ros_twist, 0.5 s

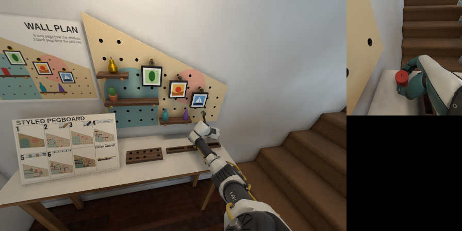R 425 -768 62, 42 -45 -79, -69 -73 4, 29, tips 15 24 124, 24 68 126, 6 68 125, -9 40 59, -21 40 54. Base. Head -43 28. Camera 119 -68 645, 59 -60 -55, -67 -74 8

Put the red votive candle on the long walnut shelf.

twist: {linear: {x: 0.064, y: 0.236, z: 0.083}, angular: {x: -0.05, y: 0.12, z: 0.17}}
gripper: {position: 0.015}
thumb: {thumb_x: 0.000, thumb_y: 0.000, thumb_z: 0.000}
index: {index_x: 0.000, index_y: 0.000, index_z: 0.000}
middle: {middle_x: 0.000, middle_y: 0.000, middle_z: 0.000}
ring: {ring_x: -0.002, ring_y: 0.002, ring_z: -0.003}
little: {little_x: -0.002, little_y: 0.004, little_z: -0.004}
cmd_vel: {linear: {x: 0.000, y: 0.000}, angular: {z: 0.000}}
head: {pan: 0.00, tilt: 0.00}
